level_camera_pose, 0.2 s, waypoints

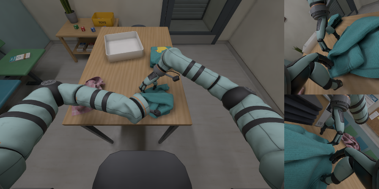R 37 479 335, 0 100 0, -94 0 -33, 45, tips 13 10 104, 18 68 105, 4 68 106. L -18 479 237, 0 100 0, 8 0 -100, 45, tips 13 -11 104, 18 -68 105, 4 -68 106. Base. Head 0 48. Camera 1318, 0 84 54, 100 0 0
R509620334500600500406500467045t500500500i500500500m500500500 L496620309500600500508500400045t500500500i500500500m500500500 B500500500 E500500

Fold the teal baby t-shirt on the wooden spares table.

R509621334500600500406500467045m500500499 L496621309499600500508500400045m500500499 B501501500
